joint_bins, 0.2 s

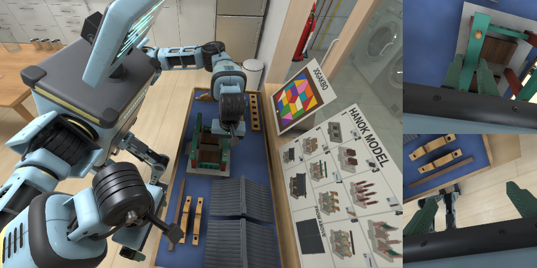R joints 148 73 -92 118 109 -107 49, 402 -363 1030, 0 0 -100, -1 -100 0, 110. L joints 131 9 -92 82 100 -91 -9, 521 -8 935, 0 0 -100, -99 -15 0, 24. Torso joints 350. Base. Camera 549 -438 1506, -18 62 -76, 96 27 -1

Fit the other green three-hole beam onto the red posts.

128 128 128 128 128 128 128 255 128 128 128 128 128 128 128 67 128 128 128 128
